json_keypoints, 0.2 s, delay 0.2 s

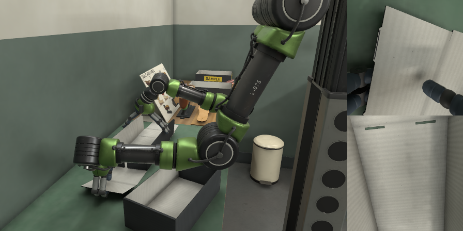R 564 -146 76, 0 0 -100, -100 5 0, 126, tips 0 -102 128, 12 102 129, -12 103 128. L 585 203 16, 8 -24 -97, 11 -96 25, 39, tips 0 29 129, 12 -27 131, -12 -28 130. Base. Camera 186 905 552, 22 -92 -34, -97 -23 0
{"right": {"points": [564.1, -145.3, 196.1, 637.2, -149.7, 76.2, 491.3, -141.9, 76.0], "thumb": [0.0, -101.7, 127.7], "index": [11.5, 102.3, 128.5], "middle": [-11.5, 103.0, 128.0]}, "left": {"points": [575.2, 232.1, 131.6, 588.4, 174.8, 22.9, 581.7, 231.9, 8.2], "thumb": [0.0, 28.8, 129.0], "index": [11.5, -27.2, 130.5], "middle": [-11.5, -28.1, 130.5]}, "base": [0.0, 0.0, 0.000]}

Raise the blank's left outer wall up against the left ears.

{"right": {"points": [564.3, -145.3, 194.0, 637.1, -149.7, 74.0, 491.2, -141.8, 74.1], "thumb": [0.0, -104.7, 125.7], "index": [11.5, 102.5, 128.3], "middle": [-11.5, 101.8, 129.2]}, "left": {"points": [571.2, 186.3, 208.4, 587.1, 133.5, 97.8, 580.6, 191.2, 85.3], "thumb": [0.0, 28.9, 129.0], "index": [11.5, -27.5, 130.1], "middle": [-11.5, -28.0, 130.6]}, "base": [0.0, -0.1, 0.000]}
